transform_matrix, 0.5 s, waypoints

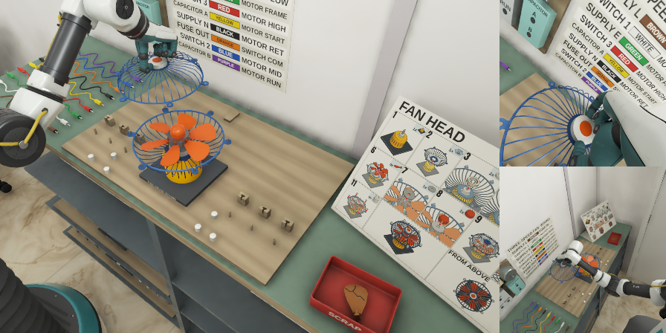R 605 -339 227, 1 0 -100, 100 -8 1, 23, tips 16 22 106, 16 75 107, 7 45 63, -10 42 56, -22 42 51. Base. Camera -34 -890 731, 62 29 -72, 44 -90 1
matrix: 0.081 0.997 0.007 0.605 0.997 -0.081 -0.003 -0.339 -0.003 0.008 -1.000 0.227; gripper: 0.023; thumb: 0.016 0.022 0.106; index: 0.016 0.075 0.107; middle: 0.007 0.045 0.063; ring: -0.010 0.042 0.056; little: -0.022 0.042 0.051
base: 0.000 0.000 0.000

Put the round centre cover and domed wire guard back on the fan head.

matrix: 0.031 1.000 -0.002 0.513 1.000 -0.031 -0.006 -0.438 -0.006 -0.002 -1.000 0.210; gripper: 0.008; thumb: 0.017 0.035 0.102; index: 0.018 0.062 0.103; middle: 0.007 0.044 0.063; ring: -0.010 0.042 0.057; little: -0.021 0.041 0.051
